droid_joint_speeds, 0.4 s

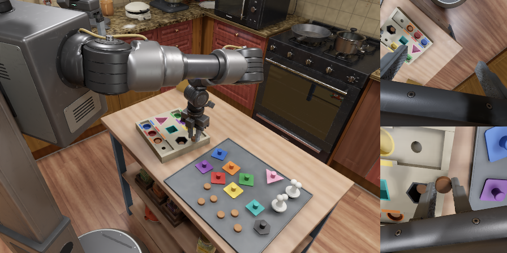R joints 77 43 -114 101 -59 -15 -19, 446 -321 73, 0 0 -100, -25 -97 0, 26. L joints 136 5 -92 125 -61 37 -141, 315 15 490, 0 0 -100, 0 100 0, 110. Torso joints 914. Base. Camera -353 -615 832, 72 28 -64, 38 -92 2

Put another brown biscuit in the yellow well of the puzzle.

[0.00, -0.51, 0.10, -0.76, -0.08, 0.31, 0.36, 0.79, 0.00, 0.00, 0.00, 0.00, 0.00, 0.00, 0.01, 0.00, 0.000, 0.000, 0.000, 0.000]
